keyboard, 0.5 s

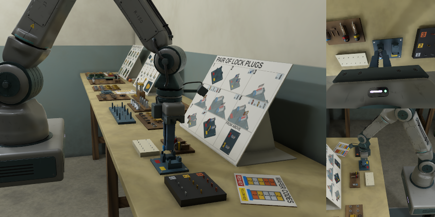R 16 278 820, -1 100 3, 27 3 -96, 11. Camera 331, 0 22 98, 100 0 0

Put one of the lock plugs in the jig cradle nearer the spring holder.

> a1 f4 x11
